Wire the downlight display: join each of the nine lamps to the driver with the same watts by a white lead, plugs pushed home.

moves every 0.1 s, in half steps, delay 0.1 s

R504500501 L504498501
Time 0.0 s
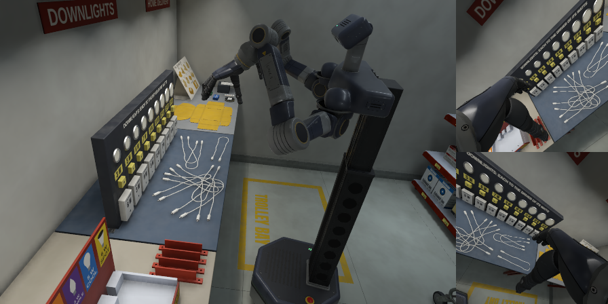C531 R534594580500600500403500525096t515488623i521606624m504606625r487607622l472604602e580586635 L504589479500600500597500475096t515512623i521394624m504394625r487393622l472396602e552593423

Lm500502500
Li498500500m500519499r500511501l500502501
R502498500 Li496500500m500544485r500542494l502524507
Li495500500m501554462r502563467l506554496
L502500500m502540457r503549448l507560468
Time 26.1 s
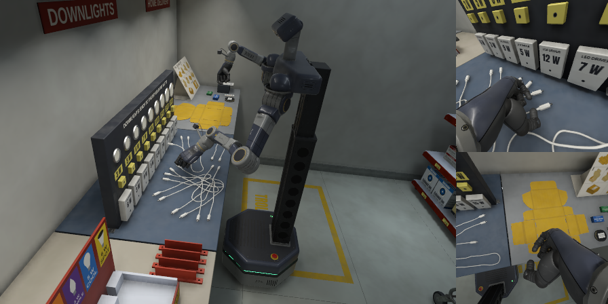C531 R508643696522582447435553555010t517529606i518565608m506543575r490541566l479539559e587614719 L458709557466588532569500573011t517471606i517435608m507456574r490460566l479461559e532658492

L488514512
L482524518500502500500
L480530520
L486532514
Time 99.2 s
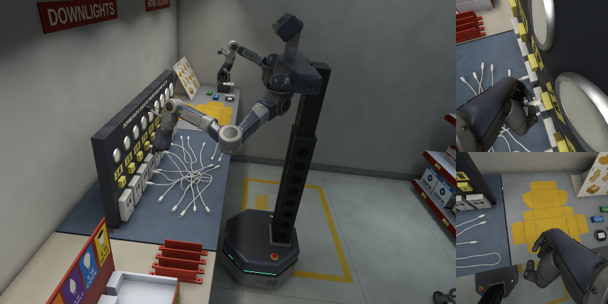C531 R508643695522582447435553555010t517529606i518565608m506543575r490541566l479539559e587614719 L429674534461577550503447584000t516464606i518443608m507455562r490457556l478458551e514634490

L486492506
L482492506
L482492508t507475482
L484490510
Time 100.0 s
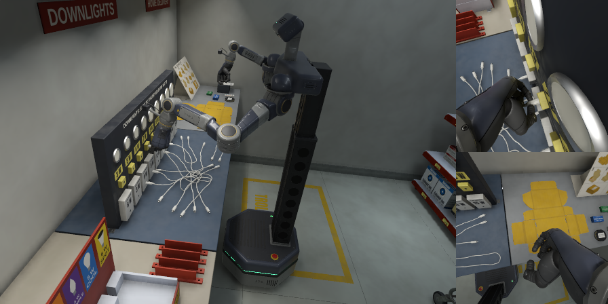C531 R508643695522582447435553555010t517529606i518565608m506543575r490541566l479539559e587614719 L427674534461577550503446584000t515462605i518441608m507455562r490457556l478458551e512633491

hold
hold
hold
L496494504t505482487i505523485
L500496500t502493496i502509496
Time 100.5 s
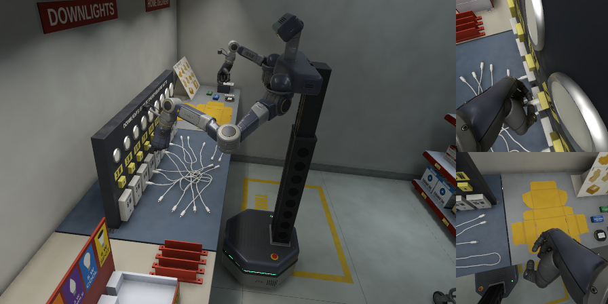C531 R508643695522582447435553555010t517529606i518565608m506543575r490541566l479539559e587614719 L427674534461577550503446584000t515462605i518441608m507455562r490457556l478458551e513634491

L500498500t500501500i500499500
Lt500502500i500498500
Lt500503500i499497500
L502498500t500504500i499497499
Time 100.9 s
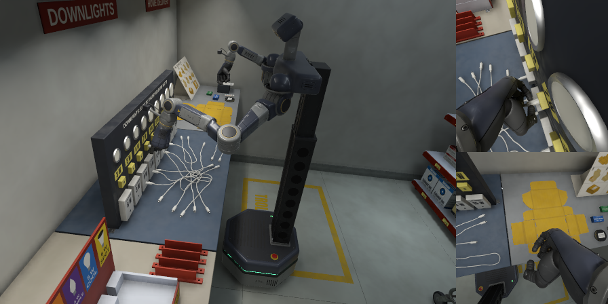C531 R508643696522582447435553555010t517529606i518565608m506543575r490541566l479539559e587614719 L427674534461577551504447584003t515464606i518438609m507455562r490457556l478458551e513634491

L508488496t501507501i499495499m500501505r500502503l500502503
L520478488t502505501m500501506r500503504l500501503e508488486
L546474481498498500500i500499500m500500506r500502507l501502505e524488472
L570478479496498500500m500500506l501501503
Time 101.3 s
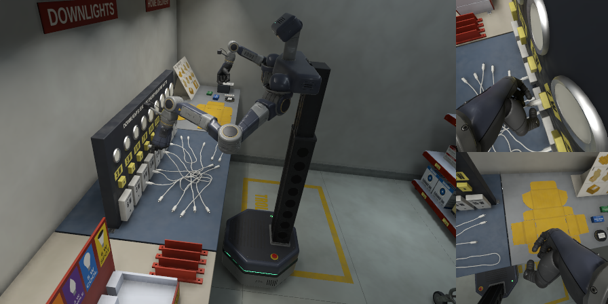C531 R508643696522582447435553555010t517529606i518565608m506543575r490541566l479539559e587615719 L432670532460577550504447585010t516470606i517434608m507456568r490460560l478460554e516632487

L582496497492500500500m500500506r500501503l501502503
L582516523486502500500r500500502l501501503
L575534549478502502500t501500500r500500502e500512504
L569548565472504504500r500500502e478510522
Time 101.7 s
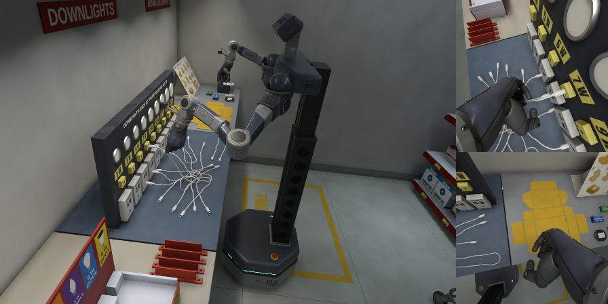C531 R508643695522582447435553555010t517529606i518565608m506543575r490541566l479539559e587614719 L449673536460582542505456590010t517471607i517435608m507456574r490460565l479461558e522635484

L565552573470506506500l500500501e463514537
L563552571470504506500r500500501e453518549
L555552565472504506500e449520559
L539550555474504506500e453520561
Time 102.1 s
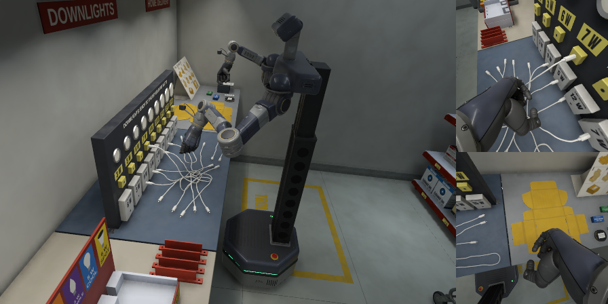C531 R508643696522582447435553555010t517529606i518565608m506543575r490541566l479539559e587615719 L462685551457587524509478597010t518471607i517435608m507456574r490460566l479461559e512639494

L502544530480504504500e465510549
L462540505486502502500e477502532
L428536485492502502500e484494518
L410532473494502502500e486490514
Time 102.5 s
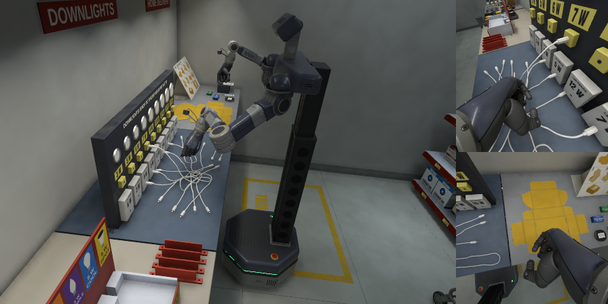C531 R508643696522582447435553555010t517529606i518565608m506543575r490541566l479539559e587614719 L455694553455588514512490599010t518471607i517435608m507456574r490460566l479461559e507640502

L411532469494502502500e486492516
L420536477494502502500e484500526
L444542489492502502500e485508532
L466544499492502502500e487514534
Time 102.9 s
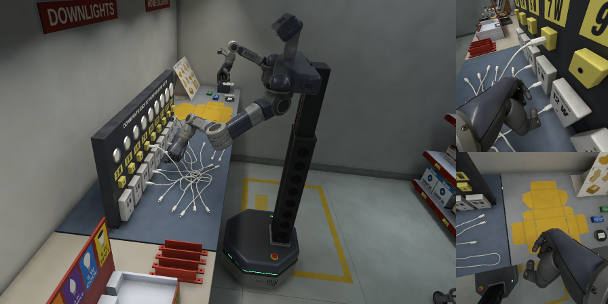C531 R508643696522582447435553555010t517529606i518565608m506543575r490541566l479539559e587614719 L438703549455589510513496599010t518471607i518435608m507456574r490460566l479461559e503640507

L486538504492502504500e492514528
L496526506
L502512502498500502500
hold
